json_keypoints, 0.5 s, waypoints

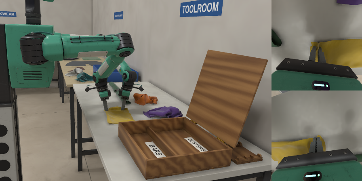R 443 107 865, 18 0 -98, 2 100 0, 2. L 552 104 866, -17 4 -99, -29 -96 1, 8. Base. Camera 175 -1433 1378, 28 93 -24, 96 -28 4
{"right": {"points": [421.2, 107.1, 983.4, 443.0, 95.9, 865.4, 443.4, 118.2, 865.5]}, "left": {"points": [571.6, 99.6, 984.4, 547.7, 90.7, 866.3, 555.9, 118.0, 866.0]}, "base": [0.0, 0.0, 0.000]}

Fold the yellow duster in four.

{"right": {"points": [422.0, 103.2, 993.6, 443.6, 91.4, 875.6, 444.0, 114.1, 875.6]}, "left": {"points": [570.5, 96.6, 994.5, 546.9, 88.0, 876.4, 553.8, 113.3, 876.1]}, "base": [0.0, -0.1, 0.000]}
